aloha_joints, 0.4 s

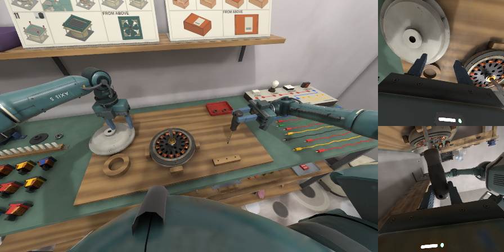R joints 74 71 -97 79 -1 81 -113, 441 -289 198, 1 100 -5, -100 1 -1, 33. L joints 88 32 -90 77 -91 88 -143, 551 180 137, 0 -1 -100, -13 -99 1, 66. Torso joints 386. Base. Camera 109 -18 517, 70 -16 -70, -22 -98 0
[1.540, 0.563, -1.575, 1.341, -1.590, 1.537, -2.498, 0.60, 1.284, 1.243, -1.688, 1.376, -0.009, 1.412, -1.973, 0.30, 0.386, 0.000, 0.000, 0.000]

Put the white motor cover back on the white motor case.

[1.501, 0.607, -1.582, 1.152, -1.607, 1.500, -2.701, 0.60, 1.282, 1.242, -1.689, 1.374, -0.011, 1.412, -1.976, 0.00, 0.386, 0.000, 0.000, 0.000]
